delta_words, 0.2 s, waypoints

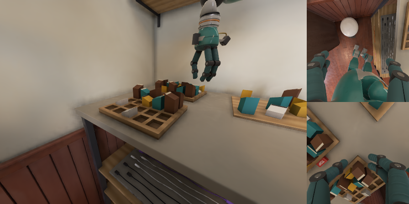R 175 38 392, 0 100 1, 18 1 -98, 46, tips 0 -32 146, 12 31 147, -12 31 147. L -236 -88 15, -1 100 1, 71 0 70, 126, tips 0 75 145, 12 -74 147, -12 -74 147. Base. Head -26 20. Camera 978, 0 34 94, 100 0 0

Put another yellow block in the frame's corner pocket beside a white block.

R right 122 up 2 near 8 ccw 20 open 1t500500500i500500500m500499500 L right 0 tipaway 0 B500500500
